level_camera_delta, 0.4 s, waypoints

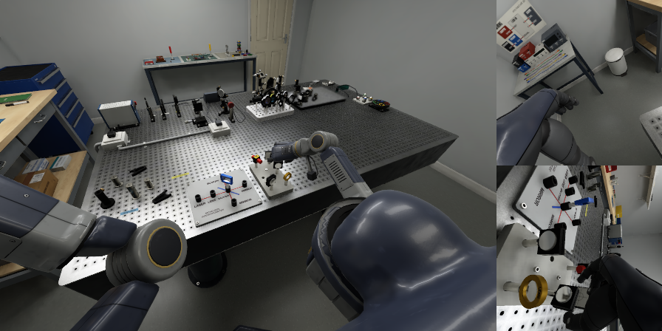R 129 503 585, 3 80 59, -100 1 4, 34, tips 15 13 124, 15 80 125, 6 43 74, -10 41 66, -21 39 60. L -438 272 78, 2 100 7, 86 -5 50, 96, tips 15 12 123, 21 -106 124, 4 -106 125, -13 -107 122, -28 -104 102. Base. Head -36 42. Camera 606, 0 67 74, 100 0 0

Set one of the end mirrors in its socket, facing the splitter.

R501518506499500499491t500505500i500492500m500500500r500500500l500500500 L500500500500500500500 B500500500
